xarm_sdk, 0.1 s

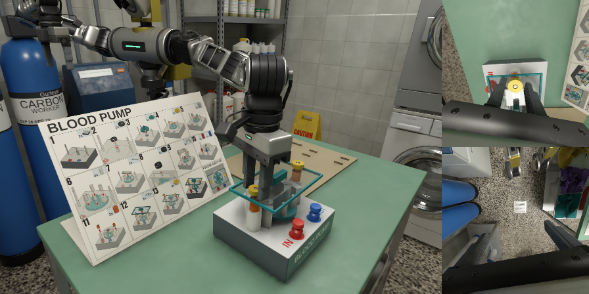R 295 -171 314, 0 0 -100, 0 100 0, 110. L 425 647 163, 0 -1 -100, -47 -88 1, 36. Base. Camera 841 825 440, -78 -48 -40, -53 85 1
right.set_servo_cartesian([295.0, -171.3, 313.8, -180.0, 0.2, 179.9])
right.set_gripper_position(850)
left.set_servo_cartesian([425.3, 646.9, 163.3, 179.5, 0.0, -28.2])
left.set_gripper_position(276)
base.move(0.0, 0.0, 0.0)

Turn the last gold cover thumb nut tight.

left.set_servo_cartesian([425.3, 646.9, 163.4, 179.5, 0.0, -4.2])
